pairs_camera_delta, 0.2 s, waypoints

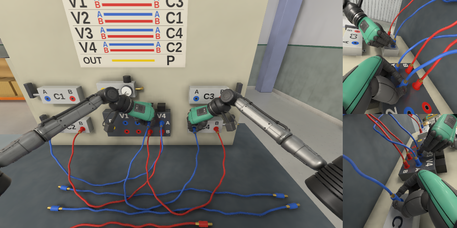R 104 70 649, 0 58 81, -100 0 0, 1, tips 15 35 124, 16 57 126, 7 45 63, -10 43 55, -22 42 50. L -100 45 634, 3 45 89, -100 -2 4, 1, tips 16 -36 124, 16 -58 126, 7 -45 63, -11 -43 55, -22 -42 50. Base. Head 0 22. Camera 502, 0 -89 -46

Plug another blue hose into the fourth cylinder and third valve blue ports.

R: position x=+0 y=+1 z=+3 rotation rx=+0.1 ry=+0.4 rz=+0.1 grip=-1 thumb thumb_x=+0 thumb_y=+0 thumb_z=+0 index index_x=+0 index_y=+1 index_z=+0 middle middle_x=+0 middle_y=+0 middle_z=+0 ring ring_x=+0 ring_y=+0 ring_z=+0 little little_x=+0 little_y=+0 little_z=+0 | L: position x=-2 y=+1 z=+3 rotation rx=+0.7 ry=-0.4 rz=-0.2 thumb thumb_x=+0 thumb_y=+0 thumb_z=+0 index index_x=+0 index_y=+0 index_z=+0 middle middle_x=+0 middle_y=+0 middle_z=+0 ring ring_x=+1 ring_y=+0 ring_z=+0 little little_x=+0 little_y=+0 little_z=+0 | base forward=+0 left=+0 turn_left=+0.0
